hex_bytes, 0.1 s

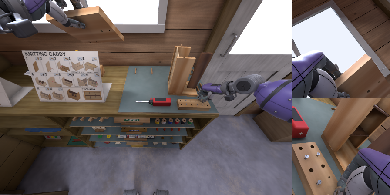R 328 442 368, 0 100 1, -49 -1 87, 0, tips 15 38 124, 16 57 125, 6 44 73, -10 40 64. L -198 67 373, 21 64 74, -18 76 -62, 12, tips 16 -33 125, 22 -61 125, 5 -59 125, -11 -43 56. Base. Head 1 49. Camera 501, 0 75 66, 100 0 0

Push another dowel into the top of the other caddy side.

800800800800800800FFF8008008008008008008018027ED8008017EB800800800800800800FFF800800800800800800800800800800800800800800800800800
